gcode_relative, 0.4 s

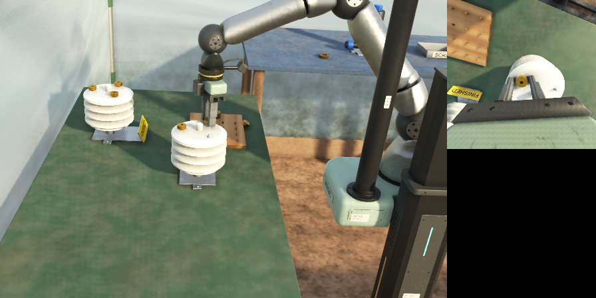R 83 566 160, 0 0 -100, -93 -38 0, 33. Base. Camera -1235 608 774, 88 -6 -47, -3 -100 6

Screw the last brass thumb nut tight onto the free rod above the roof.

G91 G1 X1.1 Y-0.4 Z10.8 A0.0 B0.0 C0.3 S33.4
